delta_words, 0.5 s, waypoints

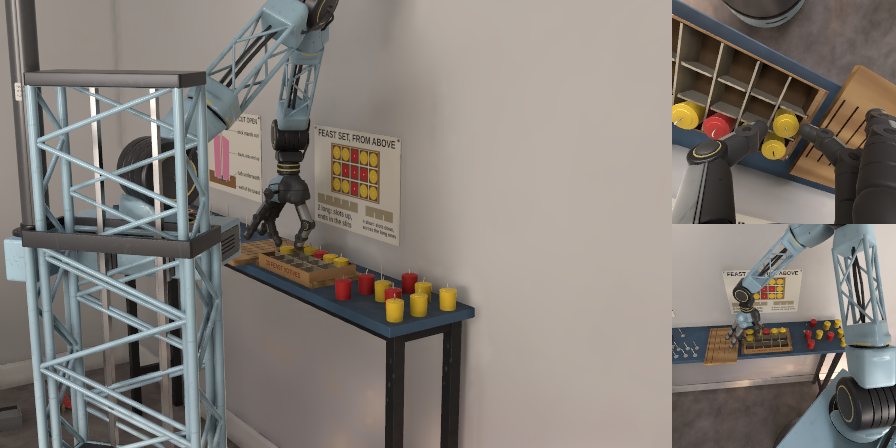R -127 541 2261, -2 100 1, -84 -2 55, 41, tips 0 -34 176, 30 111 168, 0 31 178, -30 111 168. Camera 609, 0 22 98, 100 0 0

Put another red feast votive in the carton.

R right 67 up 35 near 56 ccw 1 open 5t500498500i500514489m500503500r500514489
